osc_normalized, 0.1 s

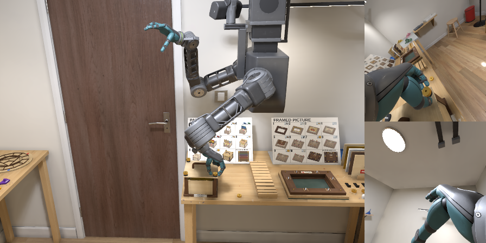R 503 91 834, 53 77 -34, 48 6 88, 96, tips 15 -12 123, 21 106 124, 4 106 125, -13 107 122. L 228 98 145, 1 -1 -100, 100 3 1, 27, tips 15 -26 124, 25 -69 125, 6 -68 125, -10 -42 57. Base. Camera 210 1599 992, 11 -93 -35, -99 -11 -3

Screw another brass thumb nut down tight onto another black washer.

[0.000, 0.000, 0.000, 0.000, 0.000, 0.000, -1.00, 0.000, 0.000, 0.000, 0.000, 0.000, 0.000, 0.000, 0.000, 0.000, 0.000, 0.000, 0.000, 0.000, 0.000, 0.000, 0.000, 0.000, 0.000, 0.39, 0.000, 0.000, 0.000, -0.002, 0.010, 0.000, -0.005, 0.009, 0.000, 0.000, 0.006, 0.010, 0.000, 0.000, 0.000]
